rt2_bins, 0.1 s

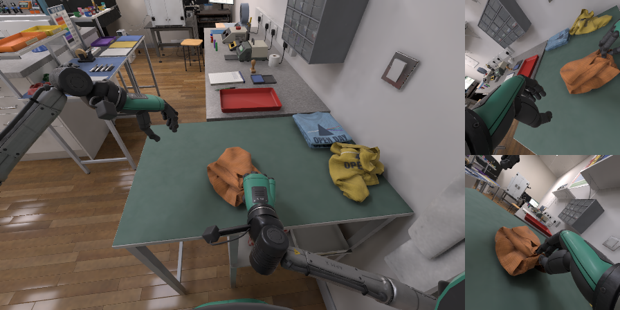R 391 -81 976, 55 -5 -83, 83 -7 55, 0, tips 16 49 120, 23 60 126, 4 55 123, -12 53 121, -28 55 109. L 522 146 1091, 8 -12 -99, -59 80 -14, 36, tips 15 -21 125, 21 -73 125, 4 -73 125, -12 -73 122, -28 -75 109. Base. Head -5 44. Camera 94 -7 1422, 70 -6 -71, -9 -100 0

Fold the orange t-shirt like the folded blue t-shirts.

0 123 127 124 127 127 123 255 128 128 128 128 128 128 128 128 128 128 128 128 128 128 128 128 128 128 128 128 128 159 128 128 128 128 128 128 128 128 128 128 128 128 128 128 128 128 128 128 128 128
